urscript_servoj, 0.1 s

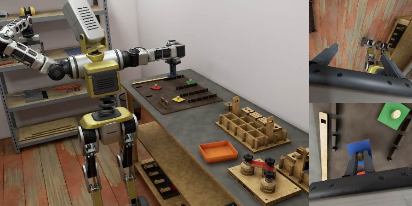R joints 101 94 -107 80 -90 84 51, 324 -611 947, 0 0 -100, -91 -42 0, 16. L joints -1 127 27 109 134 -98 32, 318 315 1220, 0 0 -100, 0 -100 0, 110. Torso joints 437. Base. Camera -1707 364 1713, 85 -34 -41, -39 -92 -6
servoj([1.7708, 1.6387, -1.8706, 1.3883, -1.5658, 1.4665, 0.8855]) # right
rq_move(218) # right
servoj([-0.0146, 2.2184, 0.4788, 1.9105, 2.3360, -1.7038, 0.5630]) # left
rq_move(0) # left
set_torso([0.437])
set_base([0.000, 0.000, 0.0000])

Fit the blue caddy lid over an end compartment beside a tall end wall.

servoj([1.7670, 1.6272, -1.8755, 1.3756, -1.5608, 1.4622, 0.8835]) # right
rq_move(255) # right
servoj([-0.0295, 2.2265, 0.4816, 1.9017, 2.3366, -1.6979, 0.5587]) # left
set_base([0.007, 0.000, -0.0210])
